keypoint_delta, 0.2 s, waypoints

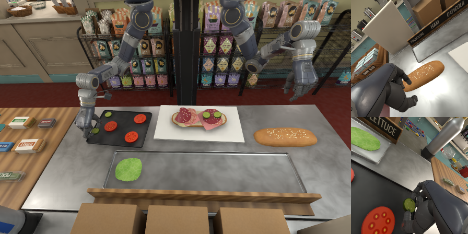R -410 597 463, 0 100 1, -29 1 -96, 19, tips 17 23 106, 17 69 107, 6 44 69, -10 41 61, -21 40 55. L 445 461 517, 0 100 0, -4 0 100, 18, tips 15 -24 124, 15 -69 125, 6 -43 74, -10 -40 66, -21 -39 60. Base. Camera 617, -4 74 67, 100 5 0

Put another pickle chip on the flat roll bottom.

R500476502498501492500500501t500501500i500499500m500500501r500501500l500500500 L501500500499500495499500504t500500500i500500500m500500500r500500500l500500500 B500500500
